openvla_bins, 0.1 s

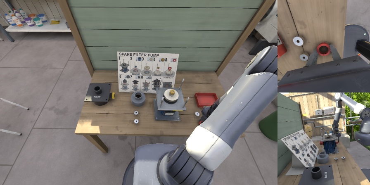R 420 202 817, -1 59 81, 16 80 -58, 43. Base. Camera 800, 0 -59 -81

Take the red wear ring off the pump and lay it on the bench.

128 129 129 128 128 128 77 128 128 128
